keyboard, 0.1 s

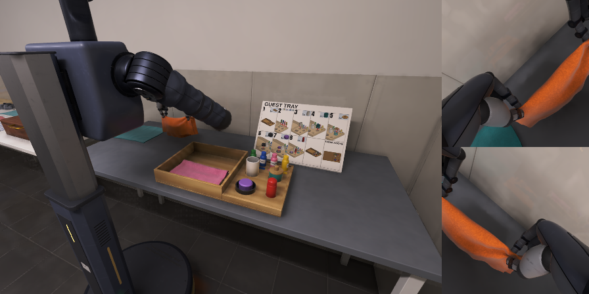R -189 367 1160, -5 100 6, 26 -4 96, 0, tips 16 37 124, 16 56 124, 7 45 63, -10 42 56, -22 42 51. L -353 376 1244, 7 100 -1, -63 4 -78, 0, tips 15 -39 125, 16 -55 126, 6 -45 63, -10 -43 56, -22 -42 51. Base. Camera 534, -1 43 90, 100 2 0

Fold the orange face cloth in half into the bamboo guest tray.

R> d1 r9 s2 L> r11 s4 i1
